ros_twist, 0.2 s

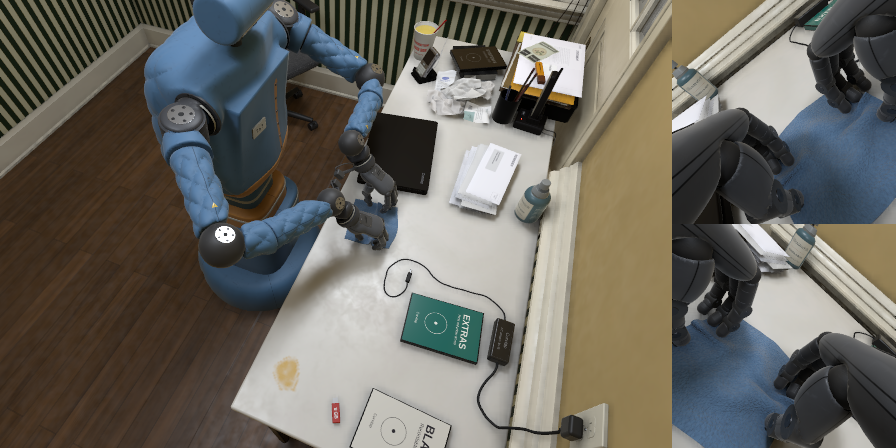R 551 -170 17, -1 6 -100, 96 29 0, 27, tips 17 24 123, 25 68 125, 6 67 124, -14 65 121. L 536 -50 17, 0 -6 -100, -100 5 0, 27, tips 17 -24 124, 25 -67 125, 6 -68 124, -14 -66 121. Camera 708 -804 1025, -21 52 -82, 93 38 0

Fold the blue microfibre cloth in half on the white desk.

right_twist: {linear: {x: 0.000, y: 0.000, z: 0.000}, angular: {x: 0.00, y: 0.00, z: 0.00}}
right_gripper: {position: 0.018}
right_thumb: {thumb_x: 0.000, thumb_y: 0.016, thumb_z: 0.000}
right_index: {index_x: -0.004, index_y: -0.018, index_z: 0.000}
right_middle: {middle_x: 0.000, middle_y: -0.015, middle_z: 0.001}
right_ring: {ring_x: 0.002, ring_y: -0.019, ring_z: 0.000}
left_twist: {linear: {x: 0.000, y: 0.000, z: 0.000}, angular: {x: 0.00, y: 0.00, z: 0.00}}
left_gripper: {position: 0.018}
left_thumb: {thumb_x: 0.000, thumb_y: -0.015, thumb_z: 0.000}
left_index: {index_x: -0.003, index_y: 0.017, index_z: 0.000}
left_middle: {middle_x: 0.000, middle_y: 0.014, middle_z: -0.001}
left_ring: {ring_x: 0.001, ring_y: 0.016, ring_z: 0.000}
